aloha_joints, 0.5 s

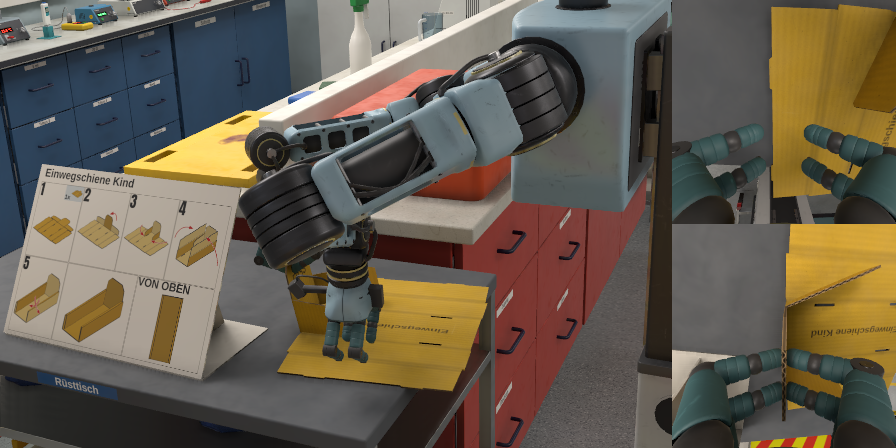R joints 60 0 -62 47 -126 95 30, 526 -39 89, -16 -3 -99, -97 -18 16, 0, tips 19 -6 109, 19 8 108, -19 7 108, -19 -7 108. L joints 66 43 -105 115 -120 63 0, 351 105 41, 2 -12 -99, 18 -97 12, 34, tips 19 25 109, 19 -25 110, -19 -25 110, -19 25 109. Torso joints 783. Base. Camera -225 1252 723, 43 -83 -34, -89 -44 -5
[1.151, 0.755, -1.829, 2.001, -2.103, 1.106, -0.004, 0.30, 0.019, 0.025, 0.109, 0.019, -0.025, 0.110, -0.019, -0.025, 0.110, -0.019, 0.025, 0.109, 1.039, 0.003, -1.088, 0.820, -2.195, 1.653, 0.521, 0.00, 0.019, -0.006, 0.109, 0.019, 0.008, 0.108, -0.019, 0.007, 0.108, -0.019, -0.007, 0.108, 0.783, 0.000, 0.000, 0.000]

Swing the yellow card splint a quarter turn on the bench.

[1.151, 0.755, -1.829, 2.001, -2.103, 1.106, -0.003, 0.30, 0.019, 0.025, 0.110, 0.019, -0.025, 0.110, -0.019, -0.025, 0.110, -0.019, 0.025, 0.109, 1.083, -0.031, -1.080, 0.736, -2.183, 1.647, 0.477, 0.30, 0.019, -0.027, 0.109, 0.019, 0.027, 0.109, -0.019, 0.026, 0.109, -0.019, -0.026, 0.109, 0.783, 0.000, 0.000, 0.000]
